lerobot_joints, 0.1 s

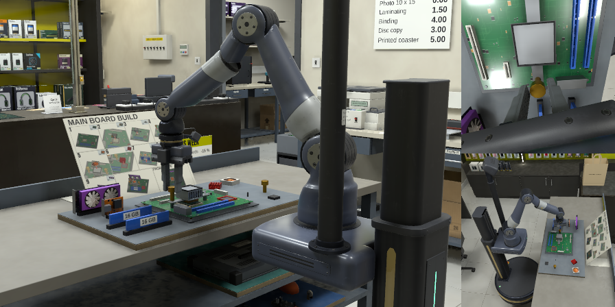R joints -18 37 88 0 55 -85, 495 138 93, 0 0 -100, -97 -22 0, 31. Torso joints 533. Base. Camera -766 1138 469, 71 -69 -17, -70 -72 0
{"j1.pos": -17.5, "j2.pos": 37.5, "j3.pos": 87.7, "j4.pos": 0.1, "j5.pos": 54.8, "j6.pos": -85.5, "grip.pos": 28, "t1.pos": 532.9, "forward.pos": 0.0, "left.pos": 0.0, "turn_left.pos": 0.0}

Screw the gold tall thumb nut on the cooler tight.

{"j1.pos": -17.6, "j2.pos": 37.5, "j3.pos": 87.6, "j4.pos": 0.0, "j5.pos": 55.0, "j6.pos": -110.9, "grip.pos": 28, "t1.pos": 532.9, "forward.pos": 0.0, "left.pos": 0.0, "turn_left.pos": 0.0}
